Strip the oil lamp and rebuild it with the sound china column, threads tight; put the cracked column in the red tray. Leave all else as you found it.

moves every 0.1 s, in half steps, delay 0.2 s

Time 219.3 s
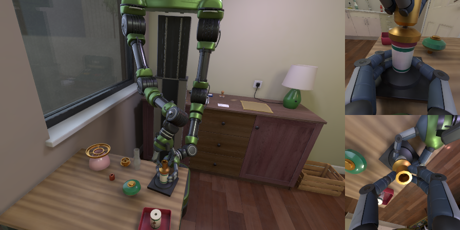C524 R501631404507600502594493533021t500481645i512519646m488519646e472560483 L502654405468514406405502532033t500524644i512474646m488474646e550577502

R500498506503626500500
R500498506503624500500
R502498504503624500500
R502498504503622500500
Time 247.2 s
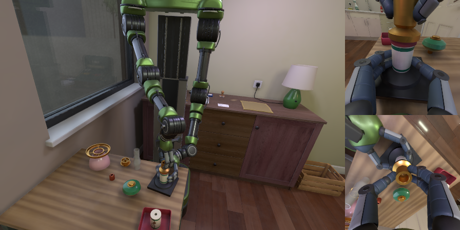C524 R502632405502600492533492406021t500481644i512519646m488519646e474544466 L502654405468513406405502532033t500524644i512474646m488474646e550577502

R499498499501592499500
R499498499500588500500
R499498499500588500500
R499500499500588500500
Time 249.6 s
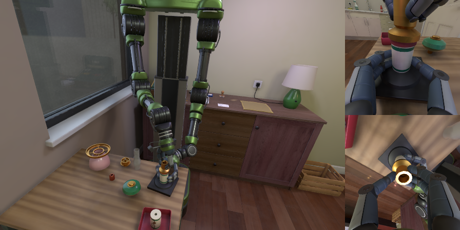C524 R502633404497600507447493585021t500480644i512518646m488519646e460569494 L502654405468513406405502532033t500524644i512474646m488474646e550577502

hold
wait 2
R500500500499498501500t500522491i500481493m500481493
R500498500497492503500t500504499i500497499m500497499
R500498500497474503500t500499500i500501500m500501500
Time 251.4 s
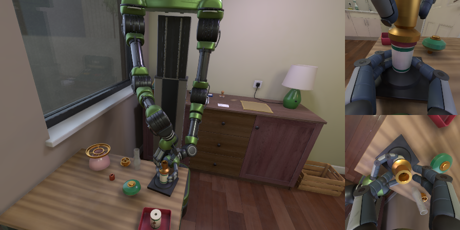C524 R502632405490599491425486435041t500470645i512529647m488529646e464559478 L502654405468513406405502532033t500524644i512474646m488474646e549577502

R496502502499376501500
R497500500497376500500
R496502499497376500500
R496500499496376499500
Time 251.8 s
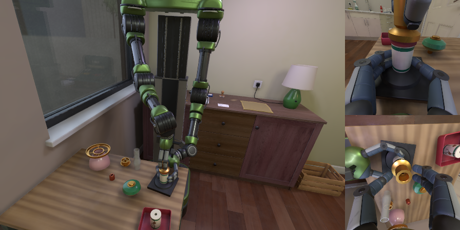C524 R502632405500599483502483401041t500470645i512529647m488529646e469554474 L502654405468513406405502532033t500524644i512474646m488474646e549577502

R496500499496374499500
R496502499497374497500
R496502496499374499500
R497500494499376499500
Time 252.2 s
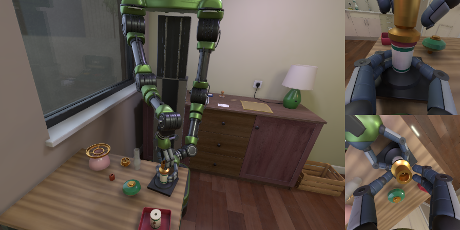C524 R501632405515598486571480433041t500470645i512529647m488529646e470556476 L502654405468513406405502532033t500524644i512474646m488474646e549577502

R497502494500376497500
R498502496498376496500
R500500494498374496500
R498502496500374497500
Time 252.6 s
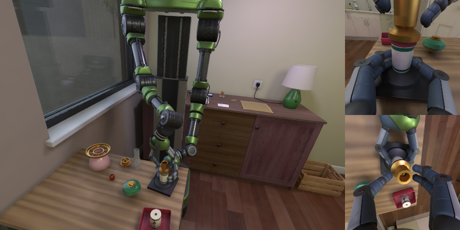C524 R501632404522598501597478503041t500470645i512529647m488529646e469559480 L502654405468513406405502532033t500524644i512474646m488474646e549577502

R500500494503376497500
R500502494503376497500
R503500494503376497500
R504502496503376497500
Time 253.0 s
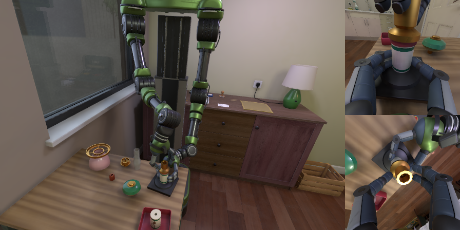C524 R501632404518597516573476564041t500470645i512529647m488529646e468561483 L502654405468513406405502532033t500524644i512474646m488474646e549577501

R503502497504378498500
R501502496503392500500
R501502496501412499500
R500500497500446500500
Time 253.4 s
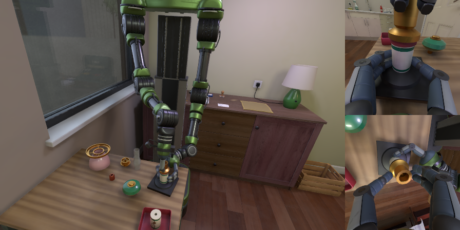C524 R502632404500596527499473596041t500470645i512529647m488529646e467561483 L502654405468513406405502532033t500524644i512474646m488474646e549577502

hold
hold
hold
R499502499
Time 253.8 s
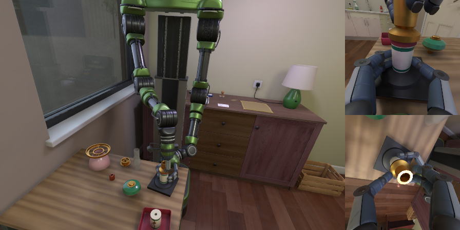C524 R502632403493596526476473593041t500470645i512529647m488529646e466561483 L502654405468513406405502532033t500524644i512474646m488474646e549577502

Rt500503500i500496500m500496500
R499502499501502499500t500511500i500488500m500488500
R499502499501506499500
R499502499500518500500t500510500i500490500m500490500
R499500499500532500500t500508497i500495497m500494497
R497502500500554500500t500522490i500484493m500482492
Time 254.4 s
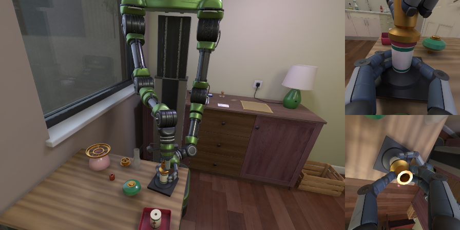C524 R502632403495596527480473594026t500477646i512521647m488522647e466561482 L502654405468513406405502532033t500524644i512474646m488474646e549577502

R496502499500574500500t500534480i500474487m500473486
R494500500501582501500t500534480i500474488m500473487
R494500500501582501500t500534480i500471487m500471486
R496498502500582500500t500533481m500470486
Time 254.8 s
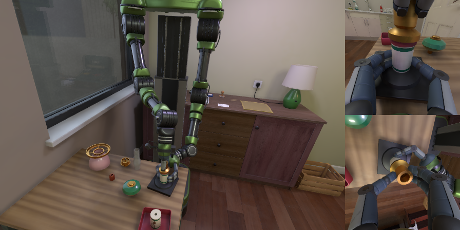C524 R502633403506596527519473594022t500480643i512520646m488520646e466561483 L502654405468513406405502532033t500524644i512474646m488474646e550577502

R496498502500582500500t500533482
R496498502501582499500
R496498502503578500500
R497500500503562500500
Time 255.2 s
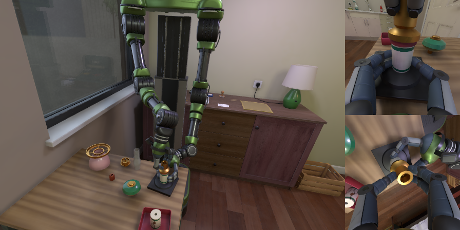C524 R501633404518596520563473573022t500481643i512519646m488520646e466561483 L502654405468513406405502532033t500524644i512474646m488474646e549577502

R501500499500476500500
hold
R500500497500464500500
hold
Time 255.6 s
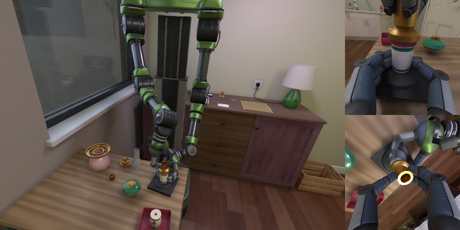C524 R501632404519596519566473570022t500481643i512519646m488520646e466561483 L502654405468513406405502532033t500524644i512474646m488474646e549577502

hold
R501502499501512499500
R501502499503524500500
R500500500501530499500
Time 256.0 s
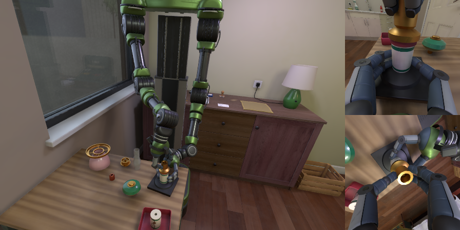C524 R501633404519596519566473570021t500481643i512519646m488520646e467561483 L502654405468513406405502532033t500524644i512474646m488474646e549577502

R501500499501528499500
R501502499501520499500
hold
Rt500532483m500468485
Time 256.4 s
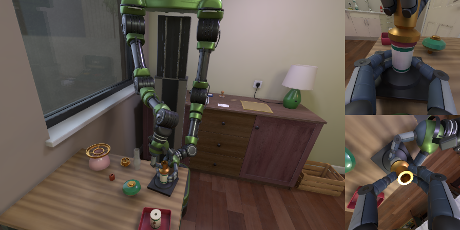C524 R501633404521596516576473559021t500481643i512519646m488521646e467561482 L502654405468513406405502532033t500524644i512474646m488474646e549577502

hold
hold
Rt500517493i500485494m500483494 L500504503t500488497i500510498m500510498
R501498499t500501500i500499500m500499500 L500488503t500499500i500501500m500501500
R501478499t500498500i500501500m500501500 L500482503t500501500i500499500m500499500
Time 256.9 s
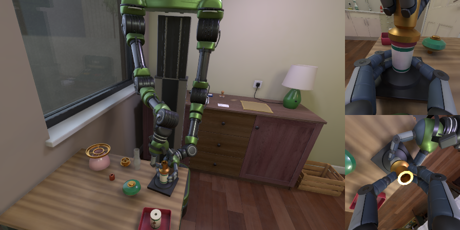C524 R501633404522596516577473558022t500481643i512519646m488521646e467561482 L502654405468514406405502532033t500524644i512474646m488474646e550577502

R501452499t500497500i500502500m500502500 L503478506t500503500i500498500m500498500
R496422499t500497500i500502500m500503500 L510482528t500503500i500496500m500497500
R484408497497496500500t500491500i500508499m500509499 L518492557t500509500i500492500m500492500
R455432487492486506500t500482502i500517500m500516500 L525498582t500520500i500485500m500484500
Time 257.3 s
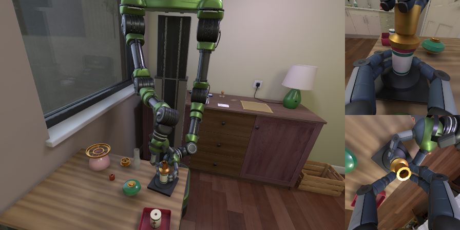C524 R501628403522596516577472557027t500478643i512523647m488523647e467562483 L502651405468516407405501532038t500527645i512472647m488472646e551578508

R428468472488476511500t500475502i500524500m500523500 L530498595t500525501i500478500m500477501
R413514465487472515500t500471502i500527500m500526500 L533492600497500500500t500527501i500474500m500473501
R415544463487472515500t500474501i500525500m500525500 L533480595494500503500m500481500
R420566466487474515500 L526454575489500506500
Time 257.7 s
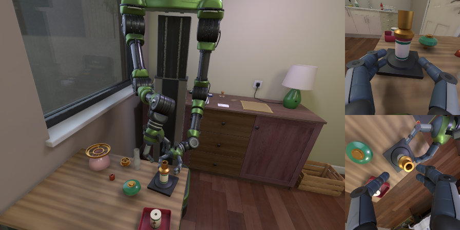C524 R493617400517598513572479566065t500458646i512541647m488541647e464563484 L507651420468516407405501532077t500548646i512454647m488454647e554578521

R423574468486476512500t500492499 L518430552485500508500
R425574470486476512500 L510424531483500509500
R429572471486476509500 L505434518485500508500
R439562475486480509500 L500458508489500506500
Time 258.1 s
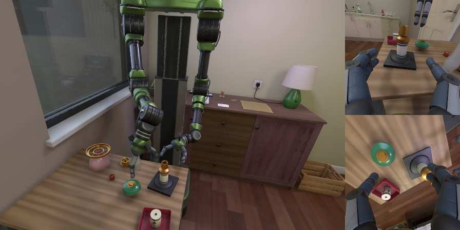C524 R476631392506600507560491579106t500437646i512561647m488561647e458564484 L512640433468508406405499532105t500561646i512440647m488440647e558575540

R452550481490484508500
R471528490493490505500
R487512496
hold
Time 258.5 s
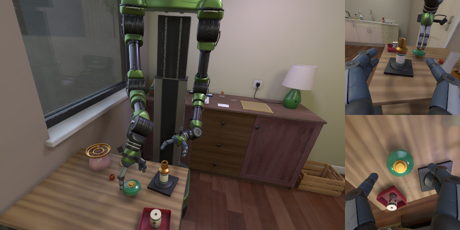C524 R467640388501600502551498586107t500437645i512561647m488561647e456565484 L512635434467502405405498533105t500561646i512440647m488440647e558574543

L500498503
R500498503
hold
hold
